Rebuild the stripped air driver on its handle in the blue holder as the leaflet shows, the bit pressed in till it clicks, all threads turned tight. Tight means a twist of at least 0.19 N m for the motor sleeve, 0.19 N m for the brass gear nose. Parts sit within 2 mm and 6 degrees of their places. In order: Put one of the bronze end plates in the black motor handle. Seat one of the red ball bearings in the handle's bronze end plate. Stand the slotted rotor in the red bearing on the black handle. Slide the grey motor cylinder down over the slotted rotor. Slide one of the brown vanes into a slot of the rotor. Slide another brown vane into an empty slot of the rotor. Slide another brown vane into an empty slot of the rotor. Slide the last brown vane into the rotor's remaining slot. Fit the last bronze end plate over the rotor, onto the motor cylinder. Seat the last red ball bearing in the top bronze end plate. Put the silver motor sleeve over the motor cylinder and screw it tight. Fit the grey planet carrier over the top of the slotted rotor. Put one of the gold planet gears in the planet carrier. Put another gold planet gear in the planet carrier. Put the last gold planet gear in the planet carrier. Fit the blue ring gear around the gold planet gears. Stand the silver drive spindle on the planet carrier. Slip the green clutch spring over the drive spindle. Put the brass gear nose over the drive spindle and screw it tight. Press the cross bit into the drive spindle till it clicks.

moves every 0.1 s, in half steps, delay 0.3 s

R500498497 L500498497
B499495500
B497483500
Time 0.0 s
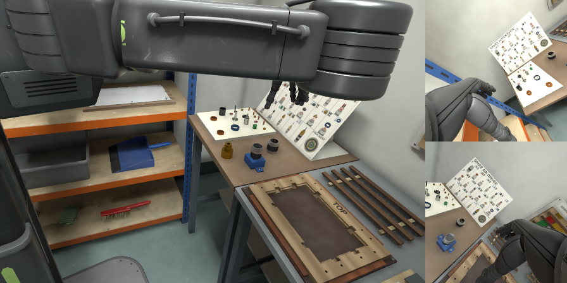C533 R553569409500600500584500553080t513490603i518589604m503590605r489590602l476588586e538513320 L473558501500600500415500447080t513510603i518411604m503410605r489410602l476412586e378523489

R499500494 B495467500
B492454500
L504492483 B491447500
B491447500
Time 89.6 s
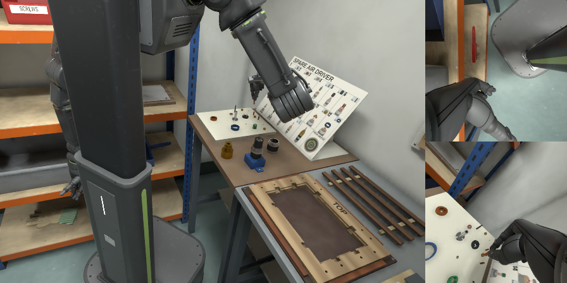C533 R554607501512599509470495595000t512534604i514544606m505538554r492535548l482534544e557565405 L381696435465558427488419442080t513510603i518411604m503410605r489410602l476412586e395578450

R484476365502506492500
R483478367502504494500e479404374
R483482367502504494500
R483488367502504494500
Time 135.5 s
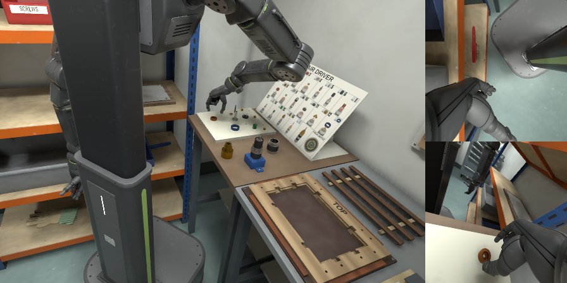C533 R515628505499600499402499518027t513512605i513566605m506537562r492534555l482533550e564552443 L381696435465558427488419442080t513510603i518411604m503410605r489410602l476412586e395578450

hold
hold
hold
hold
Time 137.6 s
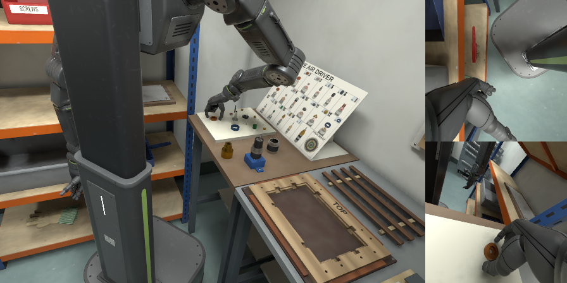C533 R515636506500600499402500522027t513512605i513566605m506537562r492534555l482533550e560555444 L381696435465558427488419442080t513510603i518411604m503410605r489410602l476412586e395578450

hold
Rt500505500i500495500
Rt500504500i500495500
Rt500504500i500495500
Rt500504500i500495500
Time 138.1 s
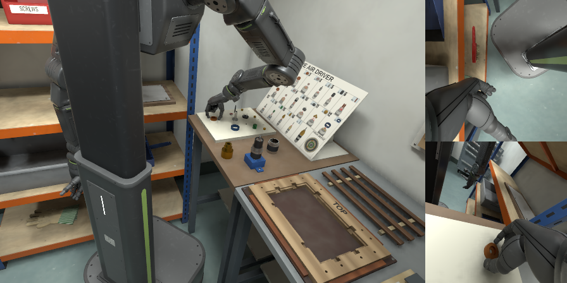C533 R515636506500600500402500522020t513517605i513562605m506537562r492534555l482533550e560555444 L381696435465558427488419442080t513510603i518411604m503410605r489410602l476412586e395578450

Rt500505500i500495500
Rt500503499i500497499
Rt500508498i501492498m500500499r500500499l500500499
Rt501512496i502487496m500500497r500500497l500500498
Rt501513496i502486496
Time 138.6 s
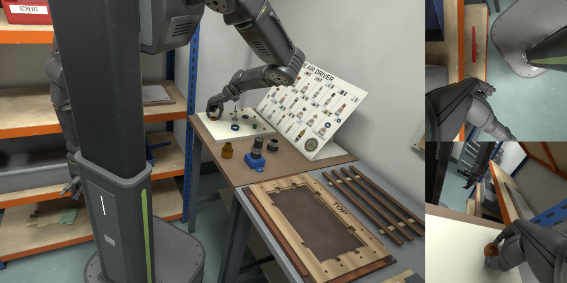C533 R515635506500600500402500522014t513521605i512558606m506537562r492534555l482533550e560555444 L381696435465558427488419442080t513510603i518411604m503410605r489410602l476412586e395578450

Ri502486496m500500497l501500498
R499490497t501513497m500500497r500500498l501500498
R499478497r500500498
R502460492m500500497r500500498l500500498
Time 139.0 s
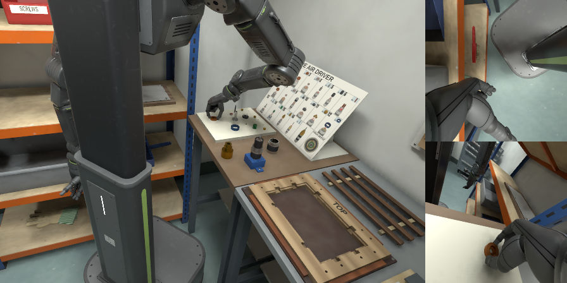C533 R515636506500600500402500522012t513522604i513557605m506537560r492534553l482533548e560555444 L381696435465558427488419442080t513510603i518411604m503410605r489410602l476412586e395578450

R507446485
R517432467m500500498r500500498l500500498
R525426449499500502500
R537424430m500501498r500501498l500501499e562448431
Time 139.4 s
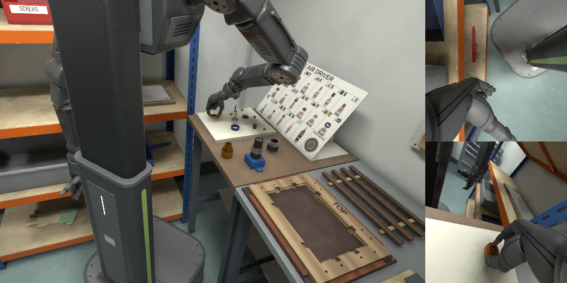C533 R515632506500600500402500522012t513522604i513557605m506537556r492533550l483533546e562554444 L381696435465558427488419442080t513510603i518411604m503410605r489410602l476412586e395578450

R544426413e562442417
R550432401
R555438394
R556446390r499501499l500501499
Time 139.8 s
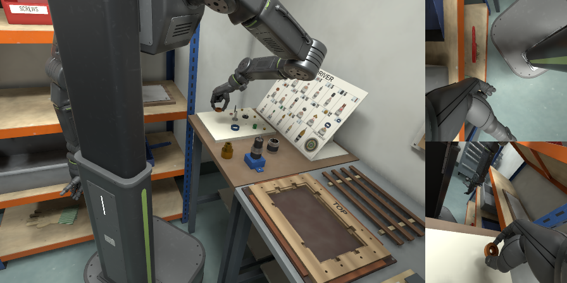C533 R519621499500600500402500522012t513522604i513557605m506537554r492534549l482533544e570547436 L381696435465558427488419442080t513510603i518411604m503410605r489410602l476412586e395578450

R557454388
R557460386497500503500
R560466385
R560470383
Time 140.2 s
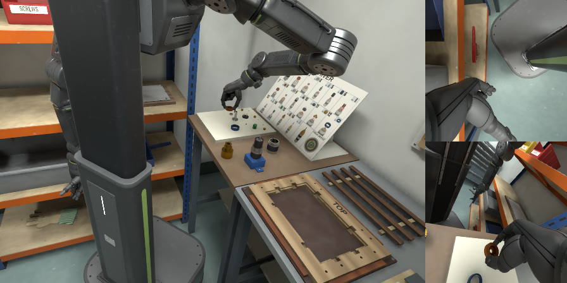C533 R529609480500600500402500522013t513522604i513557605m506538553r492535548l482534543e579537418 L381696435465558427488419442080t513510603i518411604m503410605r489410602l476412586e395578450

R562476383
R559482387
R555490392497500501500
R549500406
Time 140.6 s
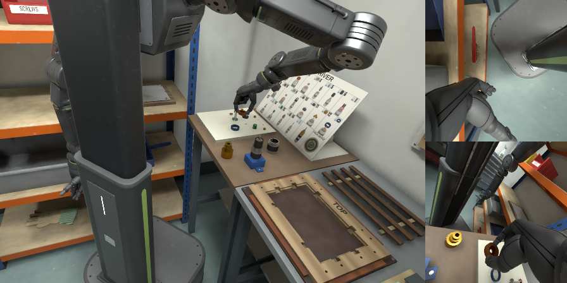C533 R538604463499600500402499522013t513522604i513557605m506538553r491535547l482535543e581526399 L381696435465558427488419442080t513510603i518411604m503410605r489410602l476412586e395578450

R542510421
R528520446
R517526467
R506520487497498501500
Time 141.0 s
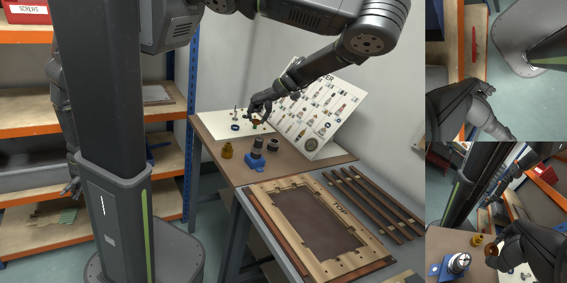C533 R548602444498600499402499522013t513522604i513557605m506538553r491535547l482535543e579514385 L381696435465558427488419442080t513510603i518411604m503410605r489410602l476412586e395578450

hold
R500502500498500499500
hold
hold
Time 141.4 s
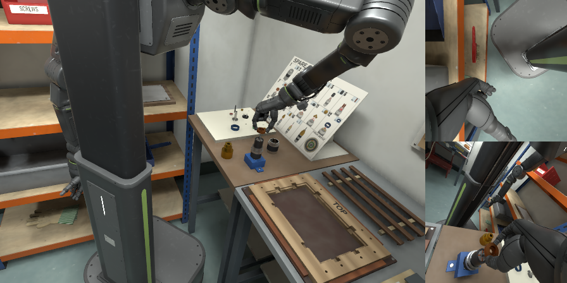C533 R551605437498600499402498522013t513522604i513557605m506538553r491535547l482535543e578512382 L381696435465558427488419442080t513510603i518411604m503410605r489410602l476412586e395578450

hold
hold
R497500501
R497500503
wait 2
R497498501
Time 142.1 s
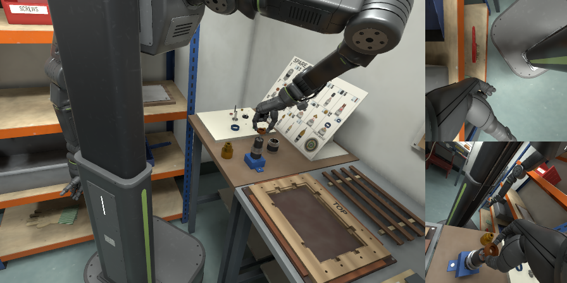C533 R552606437498600498402499522013t513522604i513557605m506538553r491535547l482535543e578512382 L381696435465558427488419442080t513510603i518411604m503410605r489410602l476412586e395578450

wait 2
R498502499
R498504499503500499500
R498506499503500497500
R498506499503500497500
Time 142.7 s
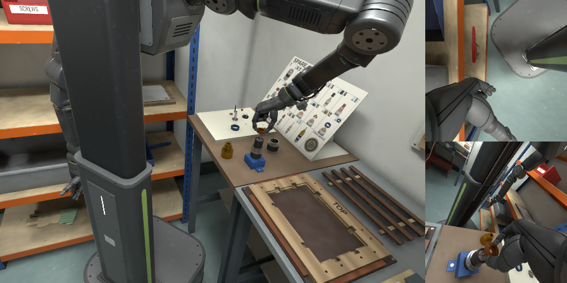C533 R551606437498600498402499522013t513522604i513557605m506538553r491535547l482535543e578512382 L381696435465558427488419442080t513510603i518411604m503410605r489410602l476412586e395578450

R498506499
R498506499
R498506499
R498506499
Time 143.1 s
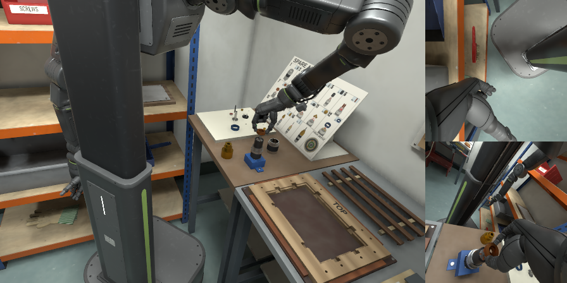C533 R552607437499600500402499522013t513522604i513557605m506538553r491535547l482535543e578513382 L381696435465558427488419442080t513510603i518411604m503410605r489410602l476412586e395578450

R497508501
R497508501
hold
hold
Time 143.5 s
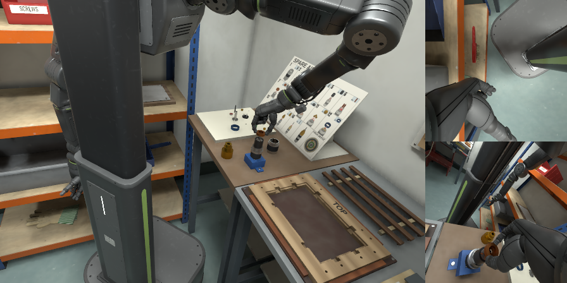C533 R552608437499600500402499522013t513522604i513557605m506538553r491535547l482535543e578513383 L381696435465558427488419442080t513510603i518411604m503410605r489410602l476412586e395578450

hold
R498504499
R498508499
R498514499
R497514501
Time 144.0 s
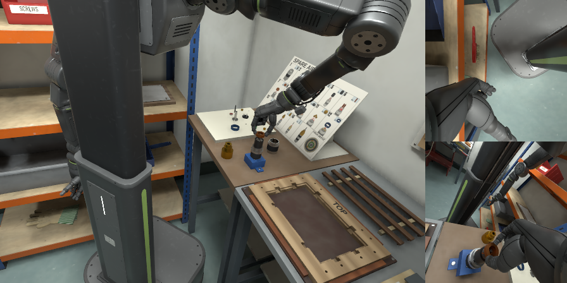C533 R551609437499600500402500522013t513522604i513557605m506538553r491535547l482535543e578514383 L381696435465558427488419442080t513510603i518411604m503410605r489410602l476412586e395578450

R497514501
R497510501
R497506501
hold
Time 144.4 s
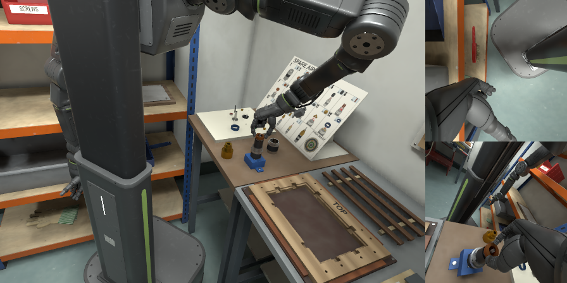C533 R551612437499600500402499522013t513522604i513557605m506538553r491535547l482535543e579515384 L381696435465558427488419442080t513510603i518411604m503410605r489410602l476412586e395578450

hold
R500500500
hold
hold
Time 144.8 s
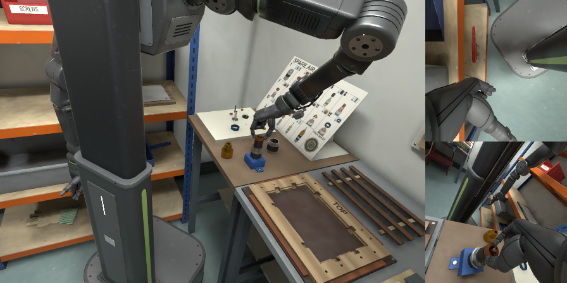C533 R551613437499600500402499522013t513522604i513557605m506538553r491535547l482535543e579516384 L381696435465558427488419442080t513510603i518411604m503410605r489410602l476412586e395578450

Rt501507499i501493499
Rt500499500i500499500
Ri500501500
Rt500499500i500502500
Rt500499500i500502500
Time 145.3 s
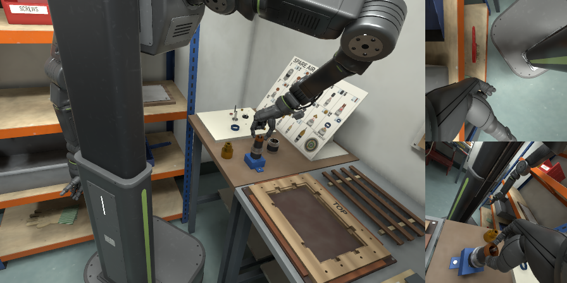C533 R551613437499600500402500522014t513521605i513558605m506538553r491535547l482535543e579516384 L381696435465558427488419442080t513510603i518411604m503410605r489410602l476412586e395578450

Rt500498500i500503500
Rt500497500
Rt500496500m500499503r500499503l500500502
Ri500501500m500499506l500499503
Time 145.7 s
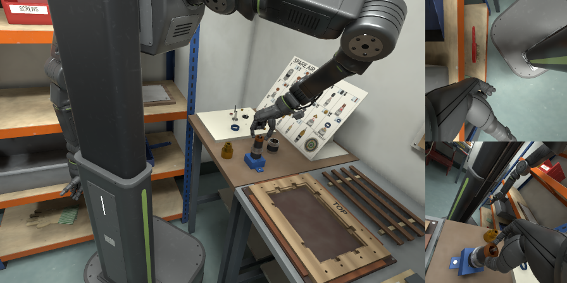C533 R551613437499600500402500522018t512519605i513561605m506538553r491535547l482535543e579516384 L381696435465558427488419442080t513510603i518411604m503410605r489410602l476412586e395578450

Ri500501500m500499506r500499506l500498505
Rm499500505
Rm499500504l500500502
R497496501r500500502l501500501
R497490501r500500502l501500501
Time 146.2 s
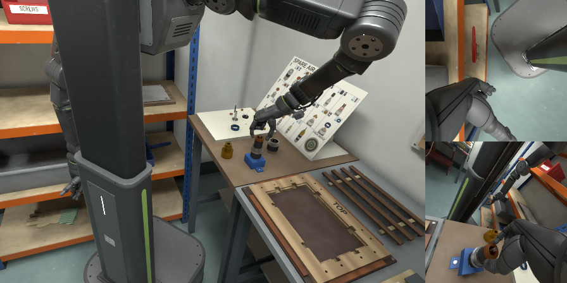C533 R551613437499600500402500522021t512516605i513563605m506536559r491534552l482533547e579516384 L381696435465558427488419442080t513510603i518411604m503410605r489410602l476412586e395578450

R497482501
R498474499l500500501
R498468499l500500501
R498464499
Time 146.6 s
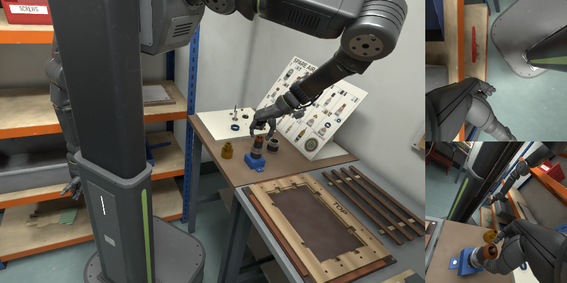C533 R551612437499600500402500522022t512515605i513563605m505536562r491534555l482533549e579516384 L381696435465558427488419442080t513510603i518411604m503410605r489410602l476412586e395578450

R497470501
hold
hold
hold
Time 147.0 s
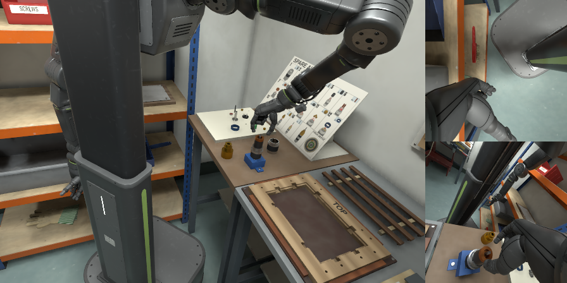C533 R551607437500600500402500522022t512515605i513563605m505536562r491534555l482533550e578513382 L381696435465558427488419442080t513510603i518411604m503410605r489410602l476412586e395578450

hold
Ri500501500
R498498499t500494501i499508501
Rt500485501i499517501
Rt500478499i500521498
Rt501480498i501517497
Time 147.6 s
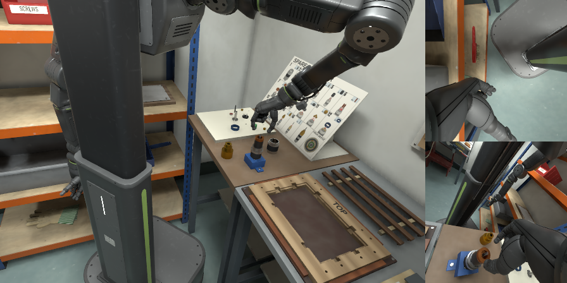C533 R551606437499600500402500522022t512515605i513564605m505536562r491534555l482533550e578512382 L381696435465558427488419442080t513510603i518411604m503410605r489410602l476412586e395578450

hold
hold
hold
hold
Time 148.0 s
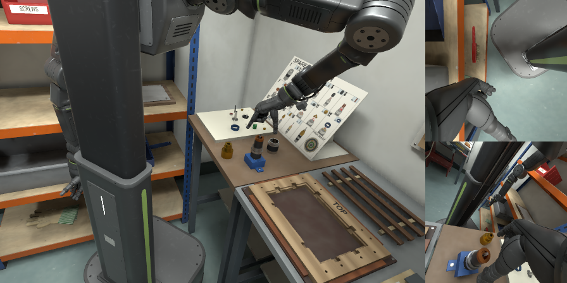C533 R551605437499600500402500522056t513492604i512586605m505536562r491534555l482533550e578511382 L381696435465558427488419442080t513510603i518411604m503410605r489410602l476412586e395578450

R497490516t500508501i500495502
R494480534t500512497i500489499
R488478559t500515491i500489496
R483486579t500512487i500489489
R479496600t500510490i500490488
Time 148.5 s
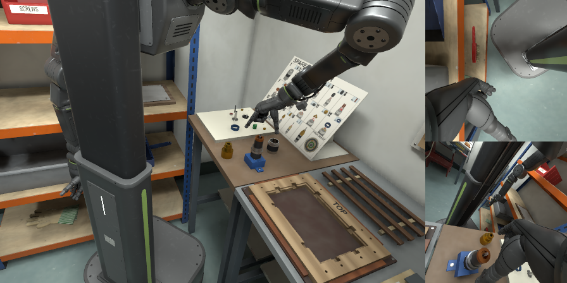C533 R551605437499600500402500522058t513491604i513588604m505536562r491534555l482533550e578511382 L381696435465558427488419442080t513510603i518411604m503410605r489410602l476412586e395578450

R476504614t500511494i500490491e519556579
R475510624t501511498i501490497e517560593
R475514626t500505499i501493499
R473520626t500502500i501495500
